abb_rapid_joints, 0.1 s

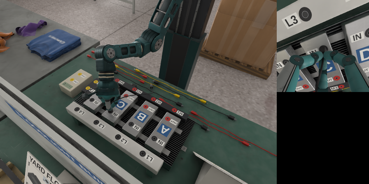R joints 12 25 82 30 -80 132, 561 -46 147, 1 0 -100, -79 -61 -1, 4, tips 0 -9 153, 9 5 152, -10 6 154. Torso joints 811. Base. Camera 890 317 769, -56 -37 -74, -57 82 3
MoveAbsJ [11.9,24.9,82.4,30.1,-80.1,132.3], vmax, fine, tool0;
g_MoveTo 4.1;
Set_thumb [0.0,-9.1,152.7];
Set_index [8.8,5.1,152.3];
Set_middle [-10.2,5.9,153.8];
Set_torso [811.1];
Set_base [0.0,0.0,0.0];

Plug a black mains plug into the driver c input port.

MoveAbsJ [11.9,24.6,83.7,29.9,-81.2,133.0], vmax, fine, tool0;
g_MoveTo 29.5;
Set_thumb [0.0,16.9,135.6];
Set_index [-21.2,-11.9,126.3];
Set_middle [23.8,-14.1,124.8];
